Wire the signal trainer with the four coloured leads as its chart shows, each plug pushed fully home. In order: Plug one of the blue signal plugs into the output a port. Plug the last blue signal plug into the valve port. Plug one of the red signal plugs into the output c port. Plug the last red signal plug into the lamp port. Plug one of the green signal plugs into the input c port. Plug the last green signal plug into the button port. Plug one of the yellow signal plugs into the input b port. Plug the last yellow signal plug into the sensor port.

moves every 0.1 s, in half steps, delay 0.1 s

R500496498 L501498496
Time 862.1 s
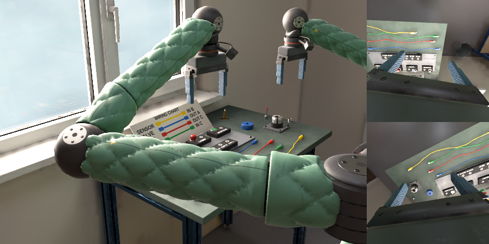C521 R596599605500600500420500441110e710597598 L514590525500600500420500441110e444589436

R498498502498502500500 L499498504504500501500
R497500508498506502500e494494501 L499500516508500501500e500494500
R492506519494512501500e498486502 L497502536514502501500e501476496
R490508531489518502500e496480501 L498502555522502502500e500460490
R484512542485524503500e494476501 L497504571530502503500e500454488
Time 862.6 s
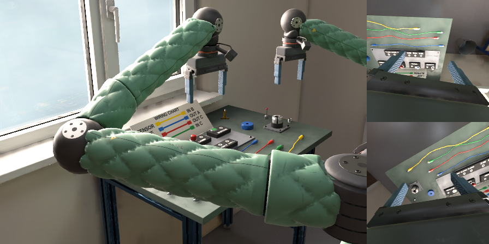C521 R595600608500600496416497446110e710595598 L513590531499600507419504441110e444585435

R483514550483528505500e494470501 L494504586538502505500e501468494
R482516554481532505500e487480504 L491500592540504505500e502498509
R479518557481532505500e477500506 L489496594541506508500e504518521
R479520557483532505500 L487492591539508509500e505536529
R480518555483532505500 L490488588539508511500e506542534
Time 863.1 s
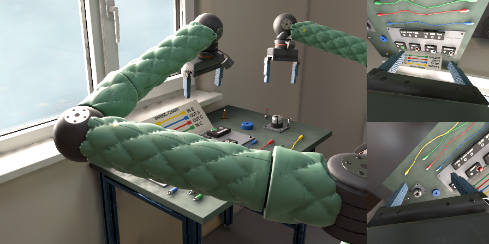C521 R590606623493598480405487472110e709589598 L511591555495592539416517448110e445579436

R482516552481532505500 L491484582538508513500
R483514548481532505492 L490480577538508515481
R487510540483532505500 L491474574538510517500
R489508528483530505481 L491472570538510517460
R493504517481532503500 L492470566537510519460
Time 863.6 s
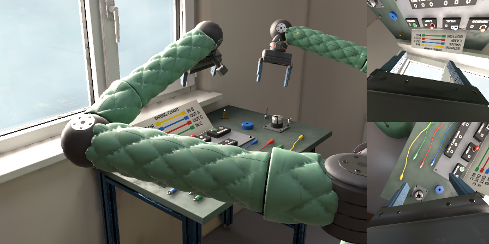C521 R585610637480592466402481505092e705593599 L509587578488573568410521462094e446585442

R497500506481532503489 L495468560533510520460e507514520
R498496500481532505500 L498466557533512522460
R500496498481532505489e511512496 L498464555533512522500
R500496498481532505500 L501464551532512524500
R499496496481530505488 L502464543530510526500
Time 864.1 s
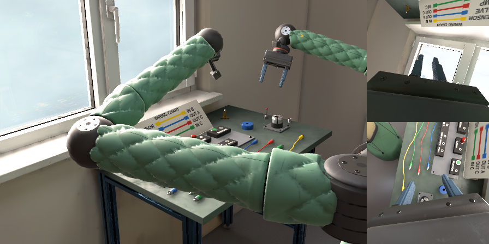C521 R585611639466584458409482537069e708596599 L508578595485547587403511477024e448588446

R499496496481530505500 L505466538530510526500
R498496498481532505489 L508464536530512526500
R500498498481532505500 L512464533528512525500
R500496498481530505489 L513464529526510527500
R500496498481532505500 L516466525525510529500e509516520
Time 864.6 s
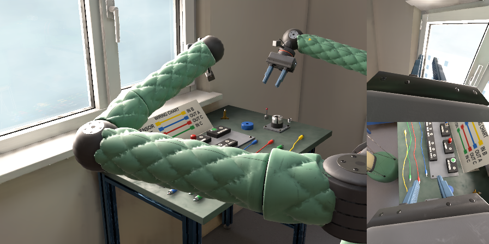C521 R585611639450575456425488565037e715599596 L510570605486519597401492488024e449592451

R499496496481532505489e522510492 L518468524525510529500e506518521
R501494496483530503500 L523470520525510529500e510522524
R500494498485524503500 L525472517525510531500
R499498496487520504500 L526474513523510531500
R498498498491514502500 L528478511523510531500
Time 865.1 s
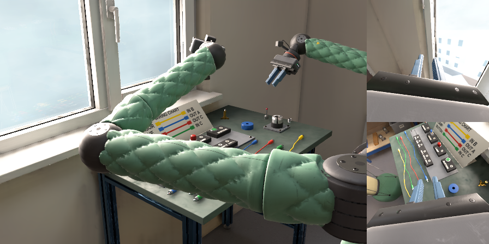C521 R585611638437566459445498583024e723601593 L516562612494494600406466492024e451595455

L531480510521510530500
R500496498500502500500 L533482508521510532500
L536484505520510534500
R501496496 L536490503521510532500e512528521
L538490501521510532500e514526523
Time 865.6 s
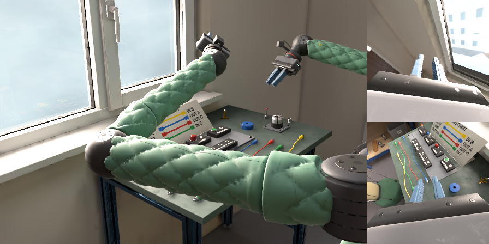C521 R585611639434564461449500586024e725601592 L525558615508476597420441492024e453601459

L540494501518508534500e516532525
L543498500518508534500e516538523
L543502500518510534500e518542524
L541504497516508533500
L543512496516508535500
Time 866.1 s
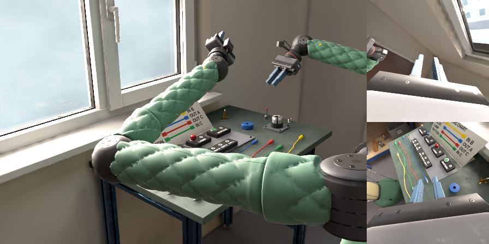C521 R585611639434564461449500586024e725601592 L536558616525466591441420486024e456607463

L545514496516508535500
L545516496516508535500
L543520496516508535500
L544524494516508535500
L544526494514508535500
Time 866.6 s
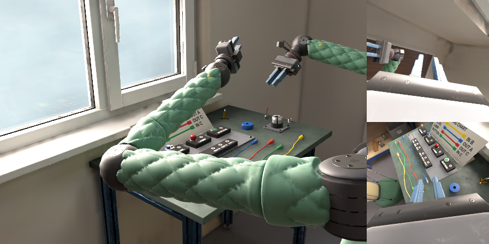C521 R585611639434564461449500586024e725601592 L548564616543465583469408476024e459615466

L542530495512508535500
L540534495514508535500
L540538495514508535500
L540542495512508537500
L538544495512508537500
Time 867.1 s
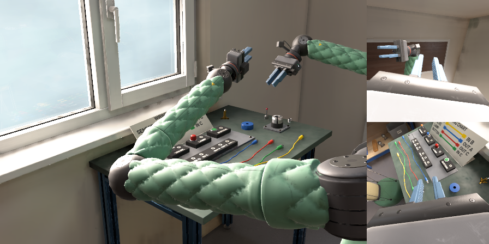C521 R585611639434564461449500586024e725601592 L560574616559472575499406466024e463623470

L535548496512506537500
L533550496510506536500
L531550496510508536500
L529552497510508536500
L525558498509506538500
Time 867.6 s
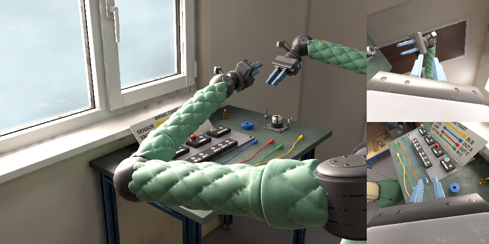C521 R585611638434564461449500586024e725601592 L569589615571488569528414456024e466626472

L521560498509506538500
L518560499509508538500e514512515
L518564499507508538500e513504517
L514566501507506538500e509492516
L508562499507506538500e507484516
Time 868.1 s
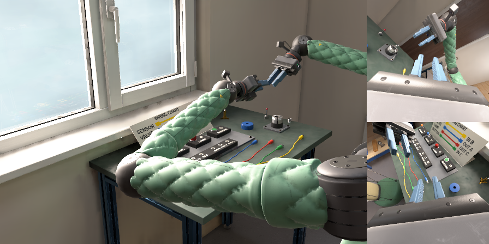C521 R585611639434564461449500586024e725601592 L574606616576508564552433447024e467625475

L504548499505504529500e508492514
L502516498501502514500e510504512
Le510510510
hold
hold
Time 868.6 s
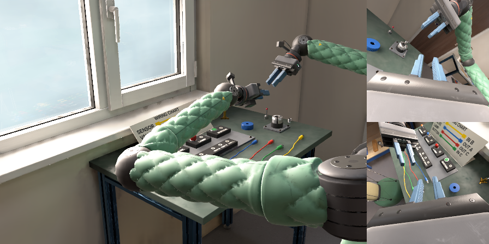C521 R585611638434564461449500586024e725601592 L575615616576520562561444444024e467621476

hold
hold
R499494496 L501494494
R499492494
hold
hold
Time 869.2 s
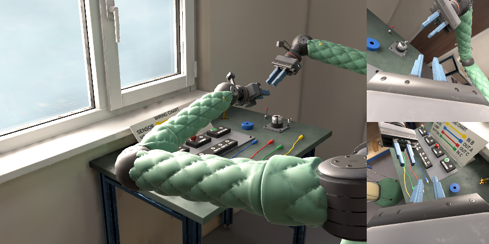C521 R585611638434564461449500586024e725601592 L575615616576520562561444444024e467620476

hold
L500524500503502515500
L500554500504504531500
L498566502505506540500
L496566501505506540500
L491568502503506539500
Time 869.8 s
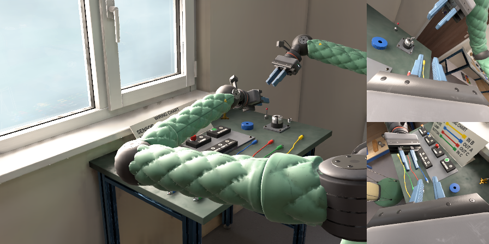C521 R585611638434564461449500586024e725601592 L575624617572532561569457441024e467616477

L487566502503504539500
L483564503503504541500
L481562503503504539500
L481556503502504535500
L482552501500504531500
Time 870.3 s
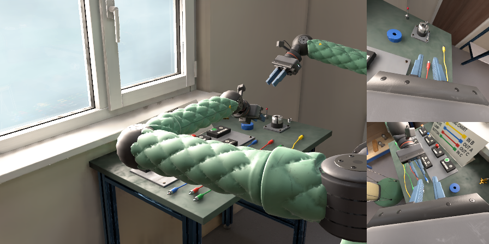C521 R585611638434564461449500586024e725601592 L572643618560554559576486437024e468606481

L488536500500502522500e515486519
L492526499499500514500e513492517
L496514497
L498506498
hold
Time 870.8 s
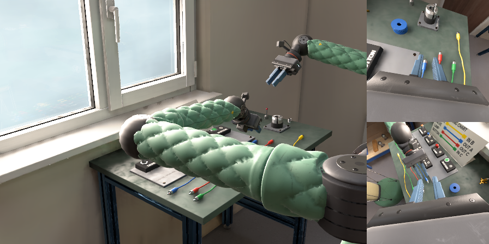C521 R585611638434564461449500586024e725601592 L569653619550564558576500435024e470601483

hold
hold
L500506498
L500516498
L498530498
L498536500
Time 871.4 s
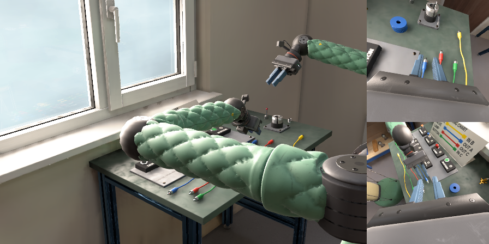C521 R585611638434564461449500586024e725601592 L569656619550564558576500435024e470602483

L500536498
L500530498
L500520498
L501510496
L501504496
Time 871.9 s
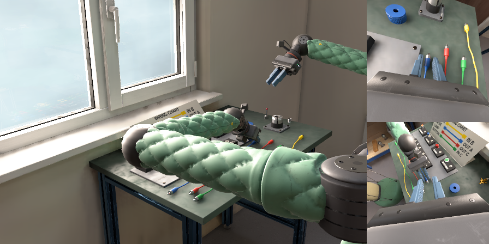C521 R585611638434564461449500586024e725601592 L568665620550564558576500435024e471608484

hold
L500496498500500500476
hold
hold
hold
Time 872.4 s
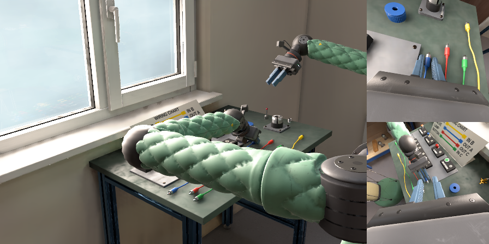C521 R585611638434564461449500586024e725601592 L569665619550564558576500435013e471608484

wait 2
L499490496500500502500
L499482496502502502500
L495474493503506507500
L491470492502510513500
L488466490503516519500
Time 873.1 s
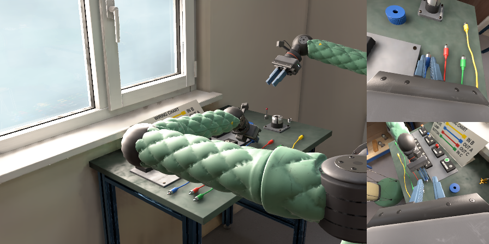C521 R585611638434564461449500586024e725601592 L568663619550565558575502434013e470606483

L484470487504520523500
L480470486503522527500e505470507
L478472486505524529500e504468511
L478474486505526529500e506474509
L478474486505526529500e507474507
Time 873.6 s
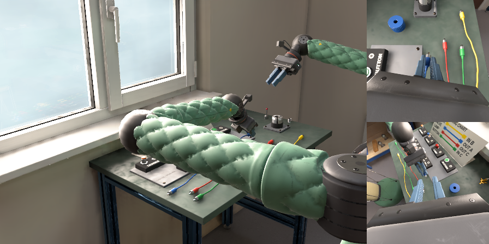C521 R585611638434564461449500586024e725601592 L563655616544573552559520422013e470596483

L478472486505526529500
L479474484505524529500
L478472486505524529500
L478472486504526531500
L479476484503526529500
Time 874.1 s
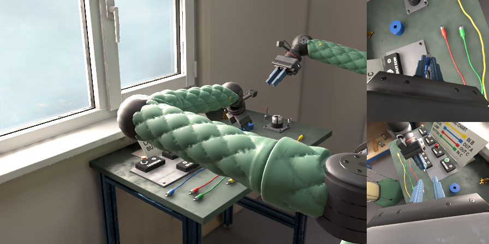C521 R585611638434564461449500586024e725601592 L557649613534582546531536412013e470586483

L477478484505524529500
L475482483504524531500
L475484483505526529500
L475488483505526529500
L471492480505524529500
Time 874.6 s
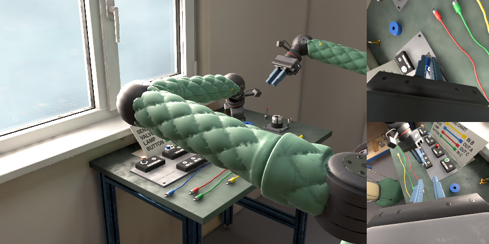C521 R585611638434564461449500586024e725601592 L551645609521588542498544410013e470577481

L471494480505524529500
L471492480505526529500
L471494480505526529500e506476501
L471494482505524529500
L471494480505524529500
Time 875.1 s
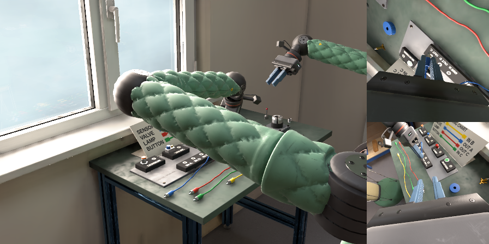C521 R585611638434564461449500586024e725601592 L543644605506590543465543417013e469569478

L471494480505524529500
L469492480505526529500
L471494480505526529500
L471494480504524531500
L473494481504524531500
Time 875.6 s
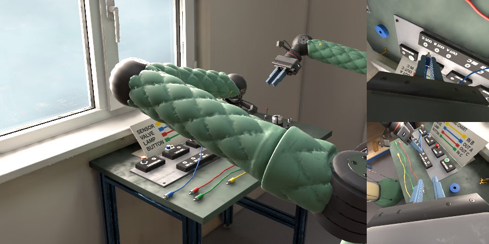C521 R584611638434564461449500586024e725601592 L535643600493588548436532431013e468561474

L471494482505526529500
L471498480505524529500
L471504480505524529500
L475508483505524527500
L480514486504520525500
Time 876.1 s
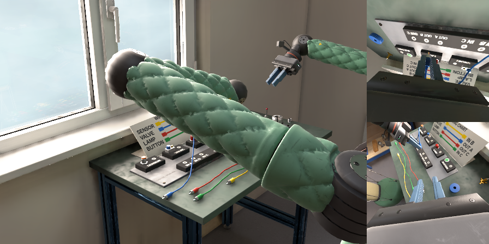C521 R585611638434564461449500586024e725601592 L528643596480582554415514449013e467555470

L486520489503516519500e506502509
L491522492502512513500e504510511
L495518495501506508500e500516510
L497512495501502504500e502516513
L499506496
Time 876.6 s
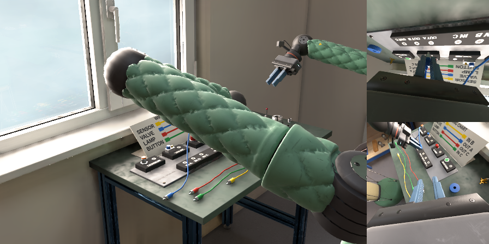C521 R585611638434564461449500586024e725601592 L524648594476577559408500461013e467555469

hold
L500498498
hold
hold
hold
L500506498
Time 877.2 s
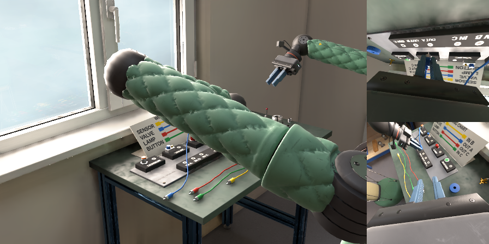C521 R585611638434564461449500586024e725601592 L524650594475577559408500462013e467556469

L498516500
L498522500
L500518498
L500514498
L500510498
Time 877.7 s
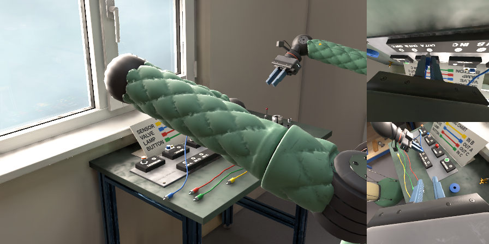C521 R584611638434564461449500586024e725601592 L524654594475577559408500462013e466559470

L501510496
L499510496
L500512498
L500514498
L500516498
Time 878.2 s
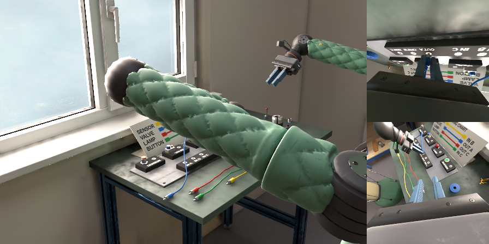C521 R585610638434564461449500586024e725601592 L524657594475576560408500461013e466561471

L500518498
L500514498
hold
hold
hold
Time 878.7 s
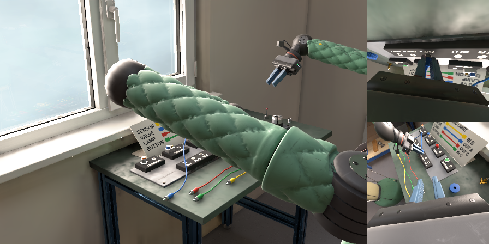C521 R585611638434564461449500586024e725601592 L524658594475576560408500461013e466562472

L500504498
L500498498
L500494498
L500492498
hold
hold
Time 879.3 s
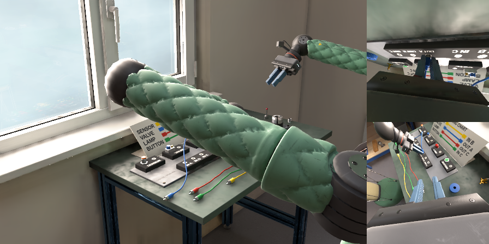C521 R584611638434564461449500586024e725601592 L524658594475577559408500461013e466561471

hold
hold
L500494498502500500515
L500494498502500500511
hold
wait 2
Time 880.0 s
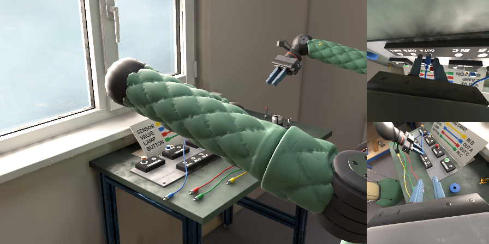C521 R585610638434564461449500586024e725601592 L524657594475577559408500461025e466561471

hold
hold
hold
hold
Re491490504
Re495474503
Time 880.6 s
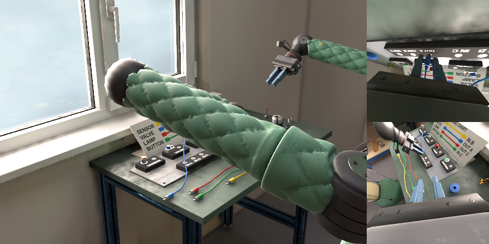C521 R584611638434564461449500586024e725601592 L524658594475576559408500461024e466561471

Re493472503 Le504504509
Re493474503 Le506502511
Re491474502 Le506504511
Re489476504
hold
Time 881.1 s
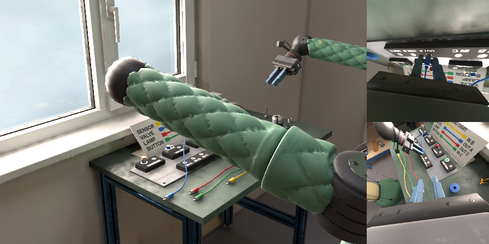C521 R585611638434564461449500586024e727593592 L524658594475576559408500462024e467561472

hold
hold
hold
L501492494
L504484491
L505468485
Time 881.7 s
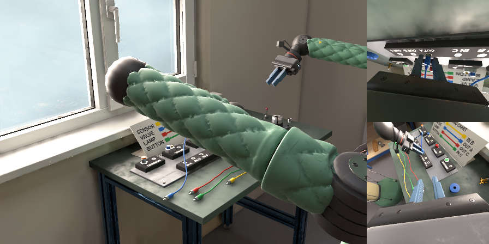C521 R585611638434564461449500586024e727591591 L524657594475576559408500461024e467560471

R499496496 L506452481500500498500
R492498486 L506430481499496494500
R482500474 L508416481500492490500
R467504457500498500500 L505408483499486486500e500464480
R454508443500496500500 L499410484500482480500e498468477
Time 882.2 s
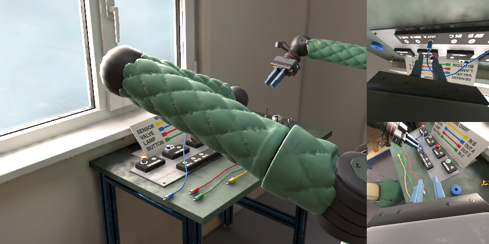C521 R582611635434564461449500586024e727591592 L526641589477578558410505458024e465553465

R442510428500494500500 L488422477499478473500
R436512419500494500500 L478438465499474471500
R428510414500494500500e454502518 L464456451499472471500
R432510416500494500500e452498518 L456470439499474471500
R432510414500494500500 L448478429500474469500
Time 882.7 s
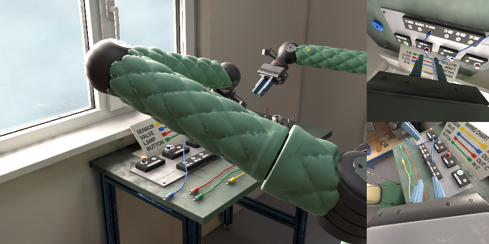C521 R565615615437564457444500583024e720591595 L520625580484583553425525438024e460547452

R432512414500494500500 L446482427499474471500e458524419
R432510414500492500500 L446486427499474471500e462524420
R434512415500492500500 L444486427499474471500e463528414
R432512414500494500500 L445488425497474471500e467534413
R432512416500494502500 L446484427497474471500e472534411
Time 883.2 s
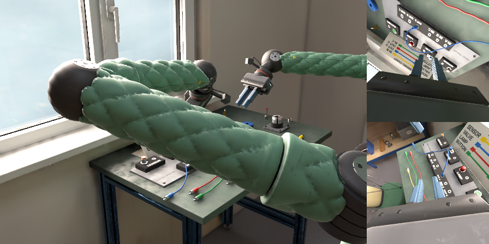C521 R547619592440565453439500579024e707590599 L505621561495586550452542423024e449553427

R432512414500494502500 L444484427500474469500e476534408
R434512415500494500500 L444486427500472469500
R432510414500494500500 L445486425499474471500
R432512416500494500500 L446486427497474471500
R434512417500494500500e413502508 L446486429497474471500e494532413
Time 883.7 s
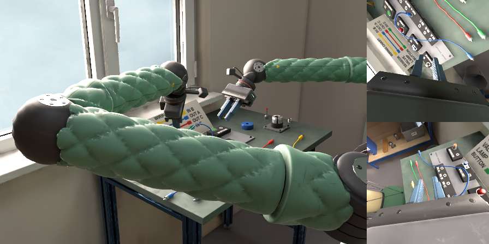C521 R528623569442564450434500575024e688590602 L490617541506587550485550415024e442561398

R434512415500494500500e408500505 L446484427499474471500
R434512415500494500500e408500501 L446482427499474471500
R436512417500494502500e409504500 L448484427499474471500e505540418
R436512419500494502500 L448486429499474471500
R438508419500494502500 L449482432499474471500
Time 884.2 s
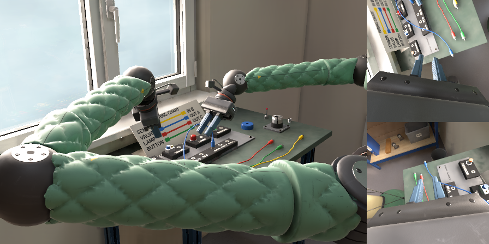C521 R509627547446564446430500571024e666589603 L475613522518584552521548415024e443572371

R438518419500494500500 L455490435497474471500
R437514421500494500500e399502484 L459486444497474471500
R442522426500496500500e410506483 L471488460499474471500e512518459
R449532434500496502500e420524483 L483492472499474471500
R459548448500494502500 L494494487499474473500
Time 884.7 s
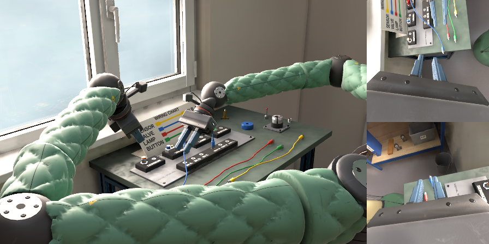C521 R492633525449565443426501567024e641588600 L464611507527578557553537424024e447580351

R467562457500494500500 L501498496499474473500
R476566465502494500500 L502496500499474471500
R481564472 L502496498500474469500
R489548482500498502500 L502496498499474471500
R494536487 L504496499499474471500
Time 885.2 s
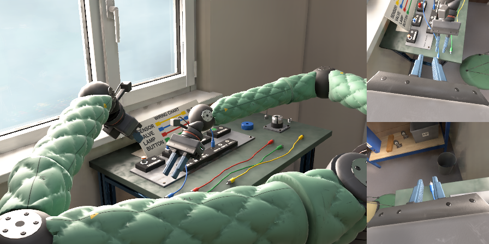C521 R484650515451565441423500564024e627597596 L463611506532571563578518440024e448583346

R499518496500498500500 L504496501498478475500
R500508498 L504496501500480478500
L502496498501486484500
L502496498500492490500
hold
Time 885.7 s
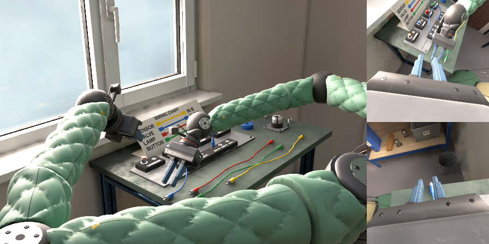C521 R483654514452564440422500563024e625602595 L463611506534564569589501455024e450585342

L504498501500498500500
hold
L502496498
hold
hold
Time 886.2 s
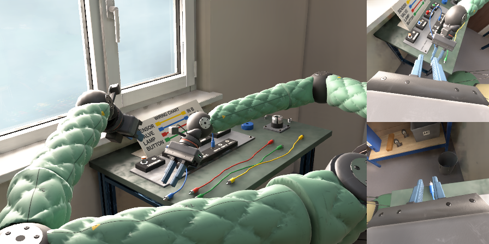C521 R483654514452564440422500563024e625602596 L463611506534564569590500456024e450585342

R504498501 L504496501
R506496501
L504498501
L504498501
R502498500
hold
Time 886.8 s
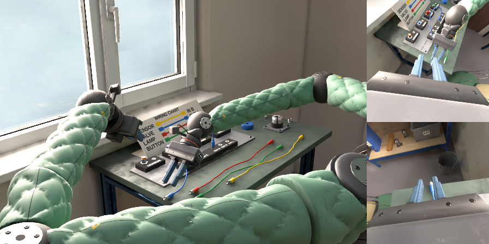C521 R484654514452564440422500563024e626602596 L463611506534564569590500456024e450585342

R502502500
R502510500e491508496
R502522500e492516497
R502532500
R502538500
